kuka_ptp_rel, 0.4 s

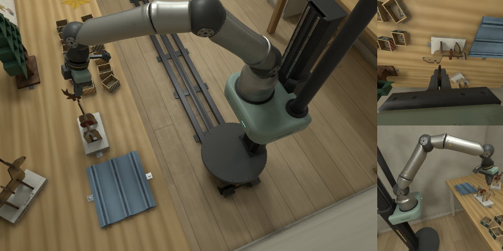R joints -6 39 -32 77 34 56 -42, 693 -131 1047, 31 5 -95, -16 99 0, 6. Torso joints 525. Base. Camera 574 517 1816, -21 -44 -87, -92 38 3

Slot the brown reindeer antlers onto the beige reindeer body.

PTP_REL {A1 -0.78, A2 1.24, A3 -1.96, A4 0.06, A5 0.34, A6 -1.85, A7 6.86}
GRIP(0.3)
